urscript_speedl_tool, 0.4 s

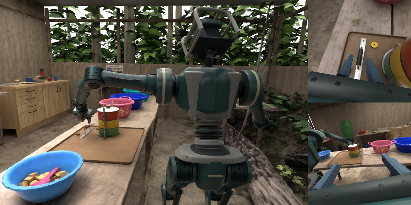R 434 112 1236, -100 7 0, -1 -8 100, 110. L -444 359 1109, -11 76 64, 97 21 -9, 34. Base. Camera 459, 0 20 98, 100 -2 0

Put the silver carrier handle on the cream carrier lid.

speedl(in_tool([0.000, 0.000, 0.000, 0.00, 0.00, 0.00]), a=5) # right
rq_move(0) # right
speedl(in_tool([-0.025, 0.007, 0.029, 0.00, 0.00, 0.00]), a=5) # left
rq_move(177) # left
set_base([0.000, 0.000, 0.000])
